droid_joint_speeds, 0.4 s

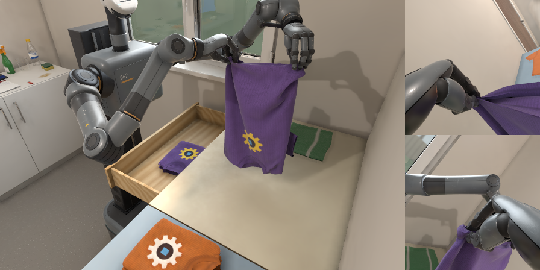R joints 61 37 -30 126 58 -54 27, 489 115 609, 28 62 -73, 32 66 68, 0, tips 14 38 123, 24 50 125, 6 52 125, -13 47 121. L joints 76 56 -30 83 91 -62 -6, 708 134 627, 32 -35 -88, -60 64 -47, 0, tips 15 -40 124, 24 -51 125, 6 -51 124, -13 -47 121. Torso joints 601. Base. Camera 957 -645 911, -51 65 -57, 80 61 -2

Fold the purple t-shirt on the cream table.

[0.17, -0.13, -0.10, -0.14, -0.04, -0.02, 0.04, 1.00, 0.000, 0.000, 0.000, 0.000, 0.000, 0.000, 0.000, 0.000, 0.000, 0.000, 0.000, 0.000, 0.00, 0.06, 0.07, -0.09, 0.10, -0.09, -0.13, 1.00, 0.000, 0.000, 0.000, 0.000, 0.000, 0.000, 0.000, 0.000, 0.000, 0.000, 0.000, 0.000, 0.002, 0.000, 0.000, 0.000]
